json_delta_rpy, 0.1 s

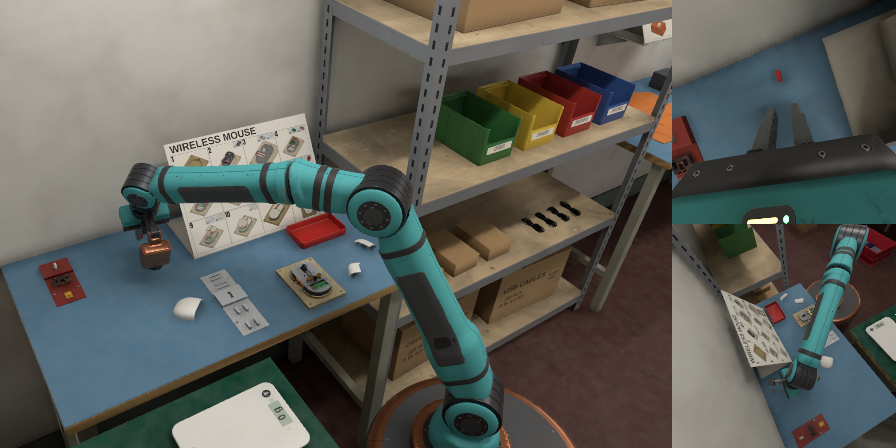R 957 148 853, 35 -23 -91, -55 -84 0, 20. Camera -23 1036 1829, 36 -73 -58, -87 -49 8

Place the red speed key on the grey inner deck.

{"arm": {"position": {"x": 10.5, "y": -7.4, "z": -3.4}}}
